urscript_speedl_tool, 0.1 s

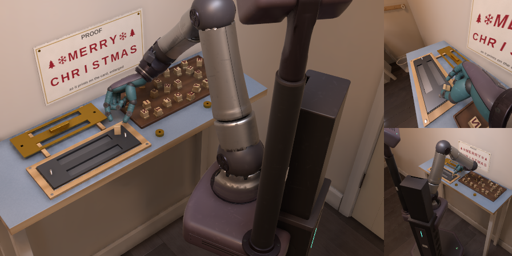R -193 950 1117, -10 74 -66, -99 -1 14, 15, tips 15 26 124, 15 68 125, 7 44 74, -10 40 67, -22 39 60. Base. Camera 1013, 1 66 75, 100 -2 0

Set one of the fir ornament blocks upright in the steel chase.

speedl(in_tool([-0.032, 0.019, 0.060, 0.65, -0.04, -0.59]), a=5)
rq_move(214)
set_thumb([0.000, 0.000, 0.000])
set_index([0.000, 0.000, 0.000])
set_middle([0.000, 0.000, 0.000])
set_ring([0.000, 0.000, 0.000])
set_little([0.000, 0.000, 0.000])
set_base([0.000, 0.000, 0.00])
